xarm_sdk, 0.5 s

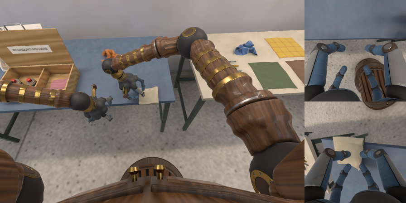R 625 49 52, -1 -47 -88, 72 62 -33, 47, tips 0 -33 179, 33 0 179, 0 33 179, -33 0 179. L 501 277 60, 34 0 -94, 66 -72 23, 90, tips 0 55 179, 55 0 179, 0 -55 179, -54 0 179. Base. Camera 106 -1 794, 51 -4 -86, -7 -100 0
right.set_servo_cartesian([625.2, 48.5, 51.8, -159.5, 19.4, 137.8])
right.set_gripper_position(203)
right.move_thumb(0.0, -33.5, 179.1)
right.move_index(33.0, 0.1, 179.1)
right.move_middle(0.3, 32.9, 179.1)
right.move_ring(-32.9, 0.1, 179.1)
left.set_servo_cartesian([500.7, 276.5, 59.7, 166.0, -14.1, 46.0])
left.set_gripper_position(392)
left.move_thumb(0.0, 54.8, 178.8)
left.move_index(54.7, 0.0, 178.6)
left.move_middle(0.0, -54.9, 179.0)
left.move_ring(-54.3, 0.3, 178.5)
base.move(0.0, 0.0, 0.0)

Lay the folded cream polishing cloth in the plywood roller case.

right.set_servo_cartesian([625.8, 56.0, 88.0, -159.5, 19.4, 137.8])
right.set_gripper_position(237)
right.move_thumb(0.0, -37.0, 179.1)
right.move_index(37.5, 0.1, 179.1)
right.move_middle(0.3, 37.3, 179.0)
right.move_ring(-37.4, 0.1, 179.2)
left.set_servo_cartesian([500.6, 276.5, 59.5, 166.0, -14.1, 46.0])
left.move_thumb(0.0, 54.9, 178.8)
left.move_index(55.3, 0.0, 178.6)
left.move_middle(0.0, -55.2, 178.9)
left.move_ring(-54.3, 0.3, 178.4)
